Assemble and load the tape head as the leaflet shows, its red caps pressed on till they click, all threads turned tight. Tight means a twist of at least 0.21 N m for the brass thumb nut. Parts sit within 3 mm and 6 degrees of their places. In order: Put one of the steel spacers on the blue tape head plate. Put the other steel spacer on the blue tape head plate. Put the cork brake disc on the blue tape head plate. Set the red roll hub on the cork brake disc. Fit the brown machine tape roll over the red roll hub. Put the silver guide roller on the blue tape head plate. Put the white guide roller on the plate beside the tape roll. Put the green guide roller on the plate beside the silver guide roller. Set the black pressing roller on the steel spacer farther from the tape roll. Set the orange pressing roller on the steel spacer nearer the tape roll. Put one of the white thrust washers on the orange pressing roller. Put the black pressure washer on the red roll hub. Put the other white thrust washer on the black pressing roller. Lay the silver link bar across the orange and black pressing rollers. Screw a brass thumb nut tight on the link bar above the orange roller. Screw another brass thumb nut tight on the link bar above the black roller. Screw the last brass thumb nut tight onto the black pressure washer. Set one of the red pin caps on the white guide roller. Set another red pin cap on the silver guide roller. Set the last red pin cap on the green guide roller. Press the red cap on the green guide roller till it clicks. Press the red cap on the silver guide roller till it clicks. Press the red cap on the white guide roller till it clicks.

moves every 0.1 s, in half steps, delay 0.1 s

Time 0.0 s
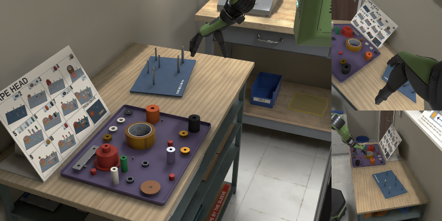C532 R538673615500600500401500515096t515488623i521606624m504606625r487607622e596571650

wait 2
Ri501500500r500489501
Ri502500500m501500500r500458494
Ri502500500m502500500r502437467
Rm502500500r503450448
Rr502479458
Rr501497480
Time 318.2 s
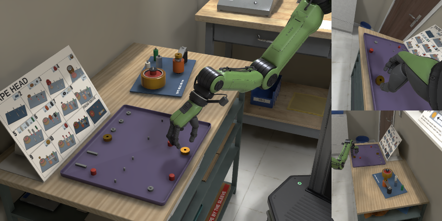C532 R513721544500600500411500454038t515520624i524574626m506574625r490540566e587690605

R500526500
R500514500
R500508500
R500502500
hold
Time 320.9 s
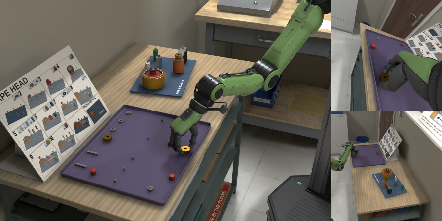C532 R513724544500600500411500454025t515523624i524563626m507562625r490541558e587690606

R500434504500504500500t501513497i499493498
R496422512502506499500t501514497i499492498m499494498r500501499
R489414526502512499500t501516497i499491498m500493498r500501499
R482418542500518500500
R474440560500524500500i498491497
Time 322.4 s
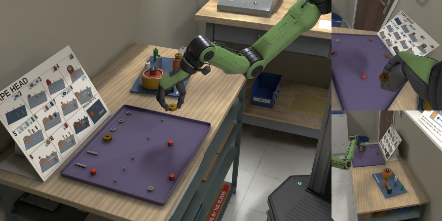C532 R503699569500600500401500488024t515523624i524563626m506561626r490543556e576684617

B503500500
R501500502500500500500 B511500500
R500500500 B523500500
B534500500
B545500499
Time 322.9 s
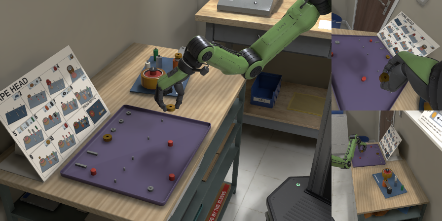C532 R497698564500600500401500488024t515523624i524563626m506561626r490543556e570684611

B553500499
B560500499
B564500499
B566500498
B565500498
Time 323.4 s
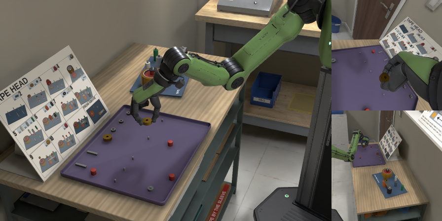C532 R477699543500600500401500488024t515523624i524563626m506561626r490543556e548684588

B562500499
Rt503516496 B557500499
B550500499
B541500499
B530500499
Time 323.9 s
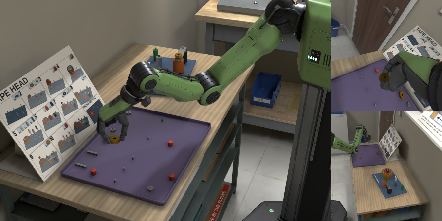C532 R455699521500600500401500489024t516523624i524563626m506561626r490543556e527684568

B518500500
B507500499
B501500495
B499500487
B500500478
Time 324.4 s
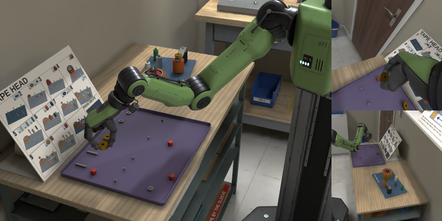C532 R450699520500600500400500490024t516523624i524563626m506561626r490543556e524684566

R498502501 B500500469
B500500461
R501498502 B500500453
B500500446
R501498502 B500500440
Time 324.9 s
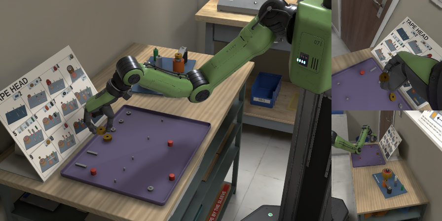C532 R445699548500600500400500506024t516523624i524563626m506561626r490543556e526684583

R501500502500500500500t501515497 B500500434
R501500502 B500500429
B500500424
B500500421
B500500420
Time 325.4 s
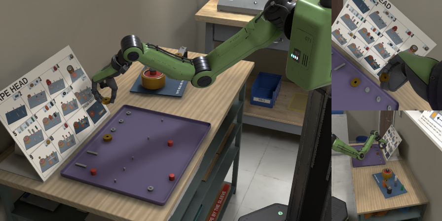C532 R448699599500600500405500533024t516523624i524563626m506561626r490543556e534684610

B500500418
B500500417
B500500417
B500500419
B500500421
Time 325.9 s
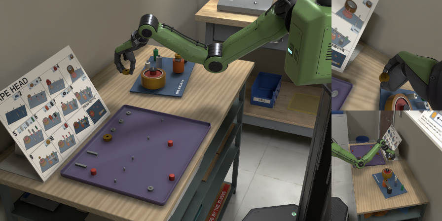C532 R464699647500600500418500557024t515523624i524563626m506561626r490543556e552684637

B500500424
B500500429
B500500434
B500500440
B500500447
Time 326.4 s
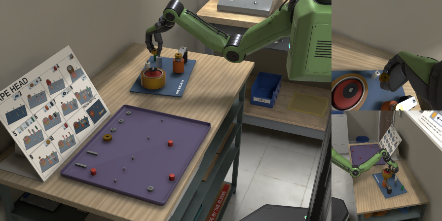C532 R492699689500600500436500577024t515523624i524563626m506561626r490543556e574684654

B500500454
B500500461
R499498498 B500500469
B500500478
B500500487
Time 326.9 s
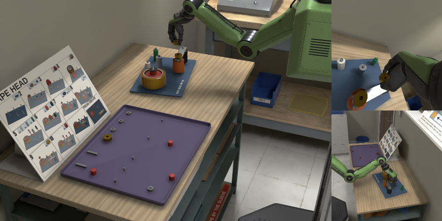C532 R513699708500600500449500586024t515523624i524563626m506561626r490543556e586684661

R497500499
Rt500516496m500494497
hold
hold
hold
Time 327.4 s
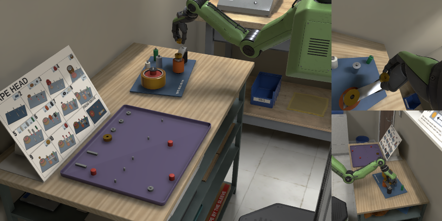C532 R514699709500600500450500587024t514523624i524563625m507562625r490543556e587684661

R506500504500504500500
R512504508500506500500
R514510507500506500500
R511514506500504500500
R506512504t503515497
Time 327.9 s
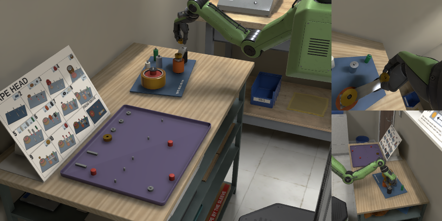C532 R516700711500600500453500588024t514523624i524563625m507562625r490543556e589685662

R503508501
R500504500
R500502500
hold
hold
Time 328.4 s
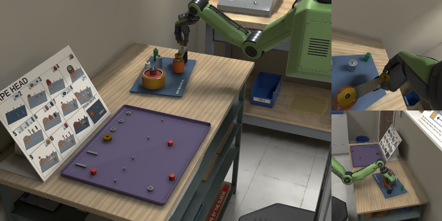C532 R517702711500600500453500589024t515523624i524563625m507561625r490543556e589686662

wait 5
R500502500
R503506501
R504508500
R502508499
R500510500
R500510500
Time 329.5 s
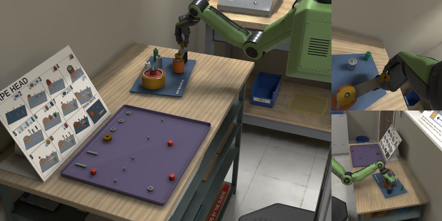C532 R517704711500600500454500589024t515523624i524563625m507561625r490543556e590686661

R500506500t501516496i498491497m499495498
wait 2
R500502500
Rt502512498i499493498m500496499
R493500498500498500500t501504500i500498500m500499500
R485500495500494500500t500499500i500501500m500501500
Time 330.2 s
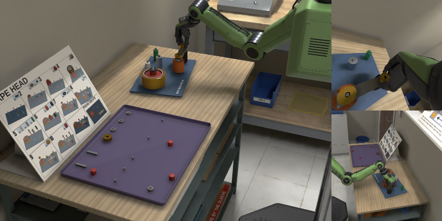C532 R517705711500600500453500588025t514522625i523563625m506561625r490543556e590687661

R474502495500492500500t500498500i500502500m500502500
R467502498500490500500t501498500i500504500m500503500
R462500513500492500500t501498500i500505500m500504500
R468500532
R492500546500506500500t500500499
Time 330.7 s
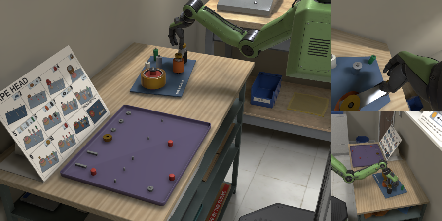C532 R509706714500600500447500585036t516516625i523568625m506566626r490543556e584682661

R520500550500514500500
R548500535502518499500t495503499
R563500512502518499500t491502500
R553502477t485495501
R526508447499498498500t486486502
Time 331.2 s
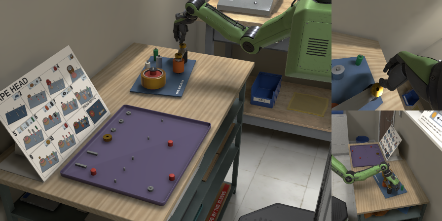C532 R518705720500600500459500591023t516530622i523568625m506567626r490543556e590683664

R483506442500484500500t492484501
R451502459500478500500t497490500
R445500496499482498500t503501501i500502500m500504500r500499504
R456502526500490500500t505507501r500499505
R486500546501502502500t506512500r500499505
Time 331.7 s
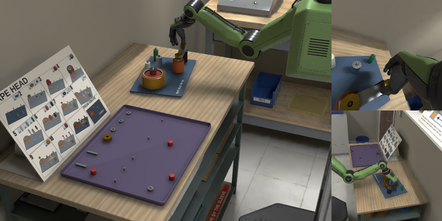C532 R509706713500600500447500585045t514510625i523570625m506570626r490542559e584683661

R516500552500514500500t502515499r500499503
R545500538500520500500t497513499
R561502512500520500500
R551504476502510499500t491501500
R523504450502496499500t492494501
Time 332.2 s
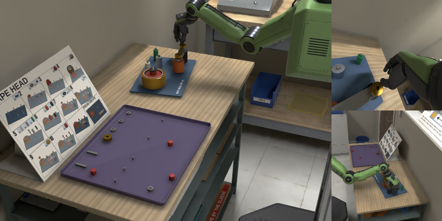C532 R518706719499600500459500591022t516534623i523570625m506571626r490541562e590684664

R482504445499484498500t495490501
R453504458499480498500t500488502
R443500492500484500500t506491502
R449500524501492502500t510501501
R481502549501504502500t510509500
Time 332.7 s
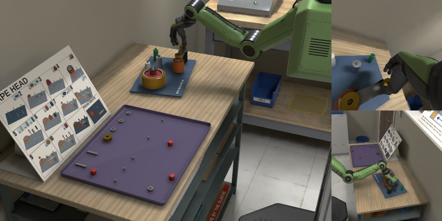C532 R509706713500600500447500585046t512510625i523570625m506571626r490541562e584683661

R516502556500514500500t506514499
R547502537500518500500t501512499
R563502512502520499500t495508499
R551504476502510499500t493500500
R523504450499498498500t491493501
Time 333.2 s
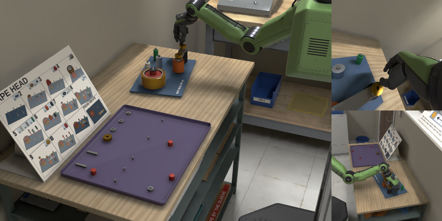C532 R518706719499600500459499591021t518535622i523570625m506571626r490541562e590684664

R485504446499486498500t494488502
R454504456500478500500t499484503
R441502487500482500500t506488503
R446502521500490500500t511498502
R478500547500502500500t510506501
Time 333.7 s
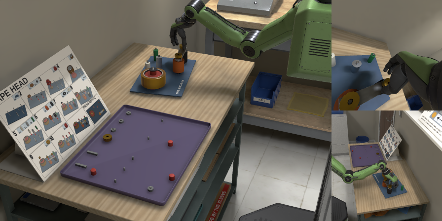C532 R509706713500600500447500585045t513510625i523570625m506571626r490541562e584683661

R518502555501514502500t506511500
R549500537501520502500t501509499
R565502511500520500500t496508499
R553504477t491499500
R528506450499498498500t491491501
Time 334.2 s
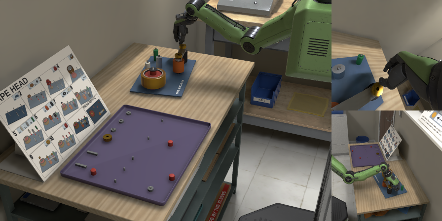C532 R518706719499600500459499591020t520535622i523570625m506571626r490541562e590684664

R501506444499490498500t493485502
R485506452500488500500t498482503
R484502472500492500500t503488502
R494502491t503496501
Rt503503500r500500502
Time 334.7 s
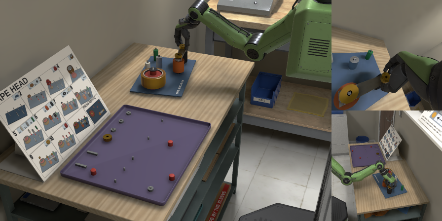C532 R517707710500600500453500588038t513517625i523570625m506571626r490541562e591687661

Rt502505500r500499503
hold
Rr500500502
Rt500501500
hold
